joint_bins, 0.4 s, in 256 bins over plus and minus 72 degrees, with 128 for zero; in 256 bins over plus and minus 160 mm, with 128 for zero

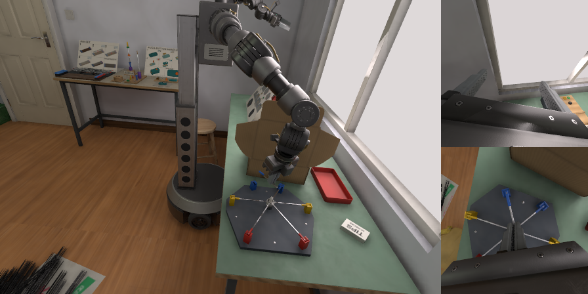R joints 63 79 -102 57 -62 26 132, 285 -714 883, -8 21 -97, 88 48 3, 3. L joints -10 113 24 144 -35 -34 -54, 507 349 1338, 93 -17 -34, -25 -95 -21, 110. Torso joints 853. Base. Camera 67 -1347 1395, 3 85 -52, 100 1 7

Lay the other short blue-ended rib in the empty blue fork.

114 117 126 113 138 140 130 0 128 128 128 128 128 128 128 255 128 128 128 128
